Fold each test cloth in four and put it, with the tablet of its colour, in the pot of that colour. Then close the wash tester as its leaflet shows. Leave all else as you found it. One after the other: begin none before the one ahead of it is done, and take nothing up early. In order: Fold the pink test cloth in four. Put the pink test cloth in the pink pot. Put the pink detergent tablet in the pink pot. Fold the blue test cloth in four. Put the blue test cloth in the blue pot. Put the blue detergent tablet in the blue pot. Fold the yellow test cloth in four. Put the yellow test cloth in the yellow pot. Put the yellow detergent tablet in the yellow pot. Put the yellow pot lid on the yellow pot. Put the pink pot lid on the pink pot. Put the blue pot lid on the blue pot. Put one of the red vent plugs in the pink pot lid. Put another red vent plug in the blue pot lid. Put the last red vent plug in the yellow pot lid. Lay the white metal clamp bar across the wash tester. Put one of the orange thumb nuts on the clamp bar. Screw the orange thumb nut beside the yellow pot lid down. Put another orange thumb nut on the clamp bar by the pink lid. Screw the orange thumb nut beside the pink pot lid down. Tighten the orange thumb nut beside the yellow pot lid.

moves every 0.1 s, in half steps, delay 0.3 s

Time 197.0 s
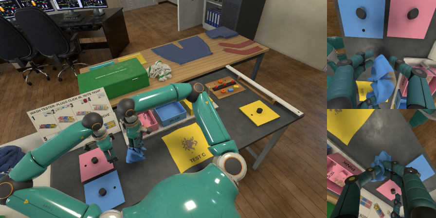C546 R461662356500600500472500404001t500491643i512509645m488509645e528617387 L430668347500600500458500591035t500527645i512475647m488474646e378622296

R514540507
R516540509e515514513
R518536509e518510511
R520532509
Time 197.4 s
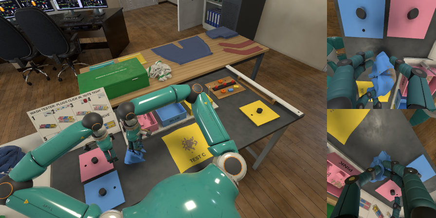C546 R462668356499600500473500404001t500491643i512509645m488509645e529620389 L430668347500600500458500591035t500527645i512475647m488474646e378622296

R522530509
R523530511
R525530511
R525530511
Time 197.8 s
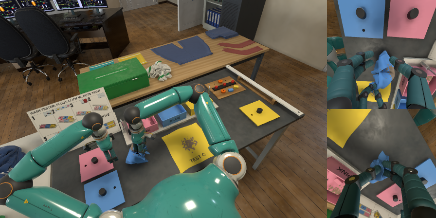C546 R466675358499600500473500404001t500491643i512509645m488509645e534623392 L430668347500600500458500591035t500527645i512475647m488474646e378622296

R525528511
R525528511
R525528511
R523528511
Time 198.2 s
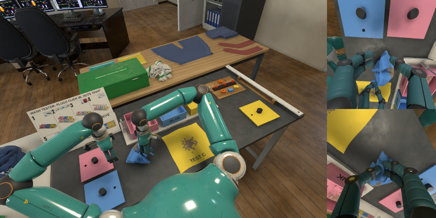C546 R471682361499600500473500404001t500491643i512509645m488509645e539627395 L430668347500600500458500591035t500527645i512475647m488474646e378622296

R523528511
R525530511500500498500e526510507
R525528511
R525526511
